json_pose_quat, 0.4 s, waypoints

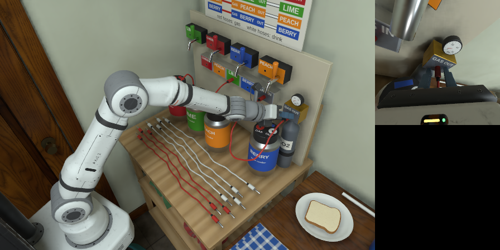R 701 -439 293, 68 -59 -43, -24 -74 63, 30. Base. Camera -83 -614 966, 57 47 -67, 56 -82 -9
{"arm": {"position": [0.701, -0.439, 0.293], "rotation": [0.359, 0.846, 0.022, 0.393], "gripper": 0.030}, "base": [0.000, 0.000, 0.000]}

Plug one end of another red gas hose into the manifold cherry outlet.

{"arm": {"position": [0.610, -0.407, 0.386], "rotation": [0.356, 0.832, -0.050, 0.422]}}
